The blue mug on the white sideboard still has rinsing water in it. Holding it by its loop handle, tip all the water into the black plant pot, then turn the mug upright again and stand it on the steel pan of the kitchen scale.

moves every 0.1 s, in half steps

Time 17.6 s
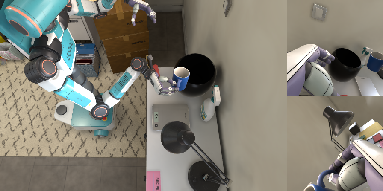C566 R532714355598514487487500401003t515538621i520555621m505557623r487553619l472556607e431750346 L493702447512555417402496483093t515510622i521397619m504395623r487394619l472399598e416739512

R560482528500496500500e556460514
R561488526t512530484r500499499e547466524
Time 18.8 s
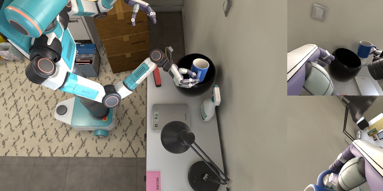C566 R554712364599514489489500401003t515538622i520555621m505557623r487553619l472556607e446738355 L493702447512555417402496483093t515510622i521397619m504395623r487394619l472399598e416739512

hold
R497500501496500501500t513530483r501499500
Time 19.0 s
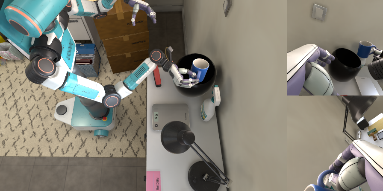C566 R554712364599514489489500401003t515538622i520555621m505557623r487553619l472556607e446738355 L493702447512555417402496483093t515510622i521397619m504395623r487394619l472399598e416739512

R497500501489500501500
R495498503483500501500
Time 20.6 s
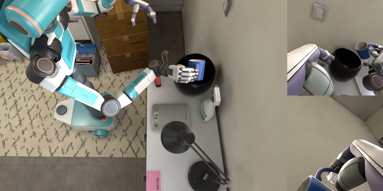C566 R553706372600498491493425435002t519539621i521557622m505555622r488550617l472556607e446734339 L493702447512555417402496483093t515510622i521397619m504395623r487394619l472399598e416739512

R503502509473494498500t507528484i500491497
R503500509473494500500
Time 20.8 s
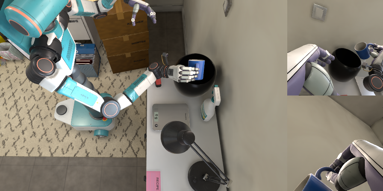C566 R554706373600497494494418443002t520539621i521557622m505554622r488550617l472556607e446733337 L493702447512555417402496483093t515510622i521397619m504395623r487394619l472399598e416739512

R503500509475496500500
R503500509475496500500t505527486m500486492r500501501
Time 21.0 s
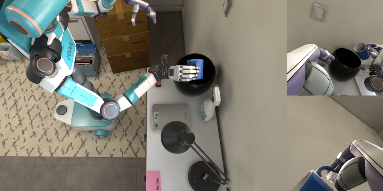C566 R554706374600497495495413451001t521539621i522558622m505554622r488550617l472556607e446732335 L493702447512555417402496483093t515510622i521397619m504395623r487394619l472399598e416739512

R503500509473496500500
R503500509475496500500t503526487
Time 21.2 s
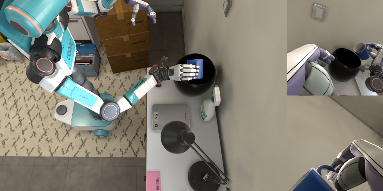C566 R555706375600496497496408461001t521540621i522558622m503553621r488551618l472556607e446731333 L493702447512555417402496483093t515510622i521397619m504395623r487394619l472399598e416739512

R503500509474496502500t502525487i499489496m501490494e505480477
R503500509474498502500
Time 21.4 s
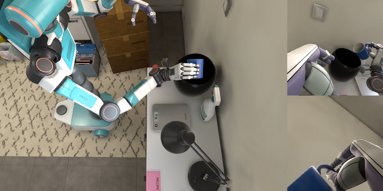C566 R556707376600497499497404471000t522540621i522559622m503552621r488551618l472556607e447730331 L493702447512555417402496483093t515510622i521397619m504395623r487394619l472399598e416739512

R503498509474498502500t501525487i499488496m502492496r500499500
R505500512472498503500
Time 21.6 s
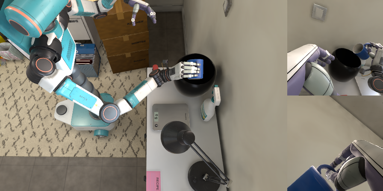C566 R556707377600498500498402480000t522541621i521559622m502551621r488551618l472556607e447728329 L493702447512555417402496483093t515510622i521397619m504395623r487394619l472399598e416739512

R503498511472500503500t499524487m503493496
R503500511474500502500t498524488i499487496m502490495r500499500
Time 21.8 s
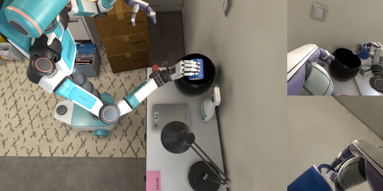C566 R557706379600499500499400492000t522541621i521559622m504552621r488551618l472556607e447727328 L493702447512555417402496483093t515510622i521397619m504395623r487394619l472399598e416739512

R502500513474500502500t497523488m501489494
R502500513473500504500
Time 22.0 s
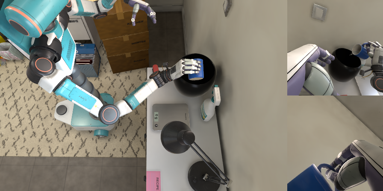C566 R557707380600500500500400502000t522541621i521559622m504552621r488550618l472556607e447725326 L493702447512555417402496483093t515510622i521397619m504395623r487394619l472399598e416739512

R502498513473500504500r500501500e506478483
R501500515470500503500t496523488i499486496m502493496
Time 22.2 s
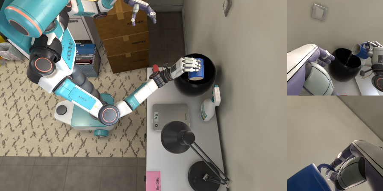C566 R557707382600502500502401512000t522541621i521559622m502551621r488550618l472556607e448724325 L493702447512555417402496483093t515510622i521397619m504395623r487394619l472399598e416739512

R502498520468500502500
R503500524467500504500
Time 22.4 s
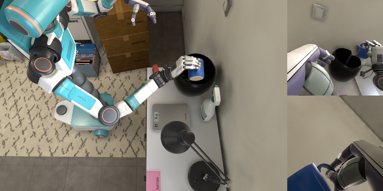C566 R558707384600503499503403524000t522541621i521559622m503551621r488551618l472556607e448722323 L493702447512555417402496483093t515510622i521397619m504395623r487394619l472399598e416739512

R503498524465500504500t495524487m502492495r500499500
R503500524465498504500
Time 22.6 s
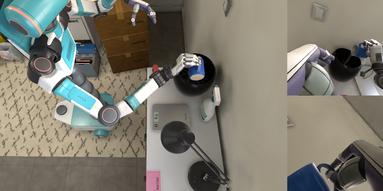C566 R558706387600504499504407537000t522540621i521559622m503551621r488551618l472556607e449720323 L493702447512555417402496483093t515510622i521397619m504395623r487394619l472399598e416739512

R503500524467498504500t493524487
R502498528467500504500e511474493
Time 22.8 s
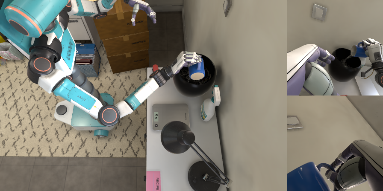C566 R559706389600505499505413548000t522540621i521559622m503550620r488550618l472556607e450718322 L493702447512555417402496483093t515510622i521397619m504395623r487394619l472399598e416739512

R501500530467500504500t492524488r500502500
R502500526472500502500
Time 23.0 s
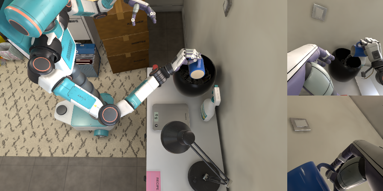C566 R559706393600506498506419559000t522540621i520559622m503550620r488550618l472556607e451715322 L493702447512555417402496483093t515510622i521397619m504395623r487394619l472399598e416739512

R502500520479500501500
R501500515485500501500t491524487i500486495r500499500
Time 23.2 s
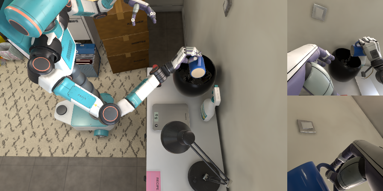C566 R559706395600507497507425565000t521540621i520559622m503550620r488552618l472556607e452714322 L493702447512555417402496483093t515510622i521397619m504395623r487394619l472399598e416739512

R499500510489498501500
R498502506t490524487m501493496r500499500
